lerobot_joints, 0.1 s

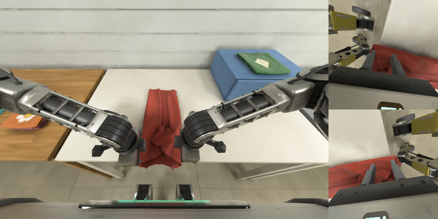R joints 80 31 -110 134 63 -76 21, 255 -73 838, 5 5 -100, -100 5 -5, 42. L joints 83 36 -115 139 60 -73 21, 245 99 837, 5 -7 -100, 100 5 5, 43. Torso joints 409. Base. Head 0 52. Camera 115 0 1276, 62 0 -78, 0 -100 0
{"right_j1.pos": 80.3, "right_j2.pos": 30.6, "right_j3.pos": -109.9, "right_j4.pos": 133.9, "right_j5.pos": 62.7, "right_j6.pos": -76.4, "right_j7.pos": 20.9, "right_grip.pos": 38, "left_j1.pos": 82.9, "left_j2.pos": 36.3, "left_j3.pos": -114.8, "left_j4.pos": 138.6, "left_j5.pos": 59.5, "left_j6.pos": -73.0, "left_j7.pos": 20.9, "left_grip.pos": 39, "t1.pos": 409.1, "forward.pos": 0.0, "left.pos": 0.0, "turn_left.pos": 0.0, "pan.pos": 0.1, "tilt.pos": 51.6}

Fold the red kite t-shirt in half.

{"right_j1.pos": 78.1, "right_j2.pos": 27.4, "right_j3.pos": -111.1, "right_j4.pos": 135.6, "right_j5.pos": 58.4, "right_j6.pos": -77.8, "right_j7.pos": 25.0, "right_grip.pos": 38, "left_j1.pos": 81.2, "left_j2.pos": 34.5, "left_j3.pos": -115.9, "left_j4.pos": 139.7, "left_j5.pos": 56.3, "left_j6.pos": -73.9, "left_j7.pos": 22.4, "left_grip.pos": 39, "t1.pos": 409.1, "forward.pos": 0.0, "left.pos": 0.0, "turn_left.pos": 0.0, "pan.pos": 0.1, "tilt.pos": 51.6}
